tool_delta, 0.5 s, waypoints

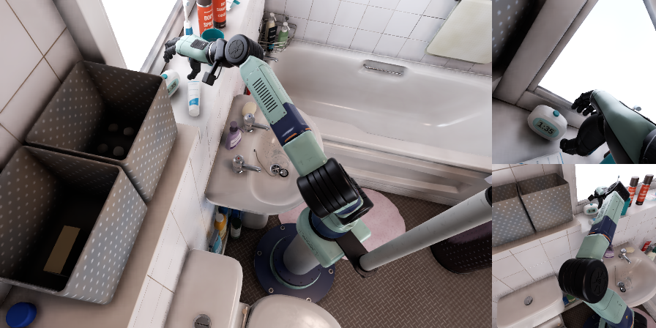R -159 651 671, -43 88 21, -78 -48 41, 62, tips 15 8 125, 21 85 125, 4 85 125, -12 86 122, -28 88 109. Camera 1880, 5 88 48, 100 -5 0

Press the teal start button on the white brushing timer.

R518520514497500497501t500500500m500500500r500500500l500500500
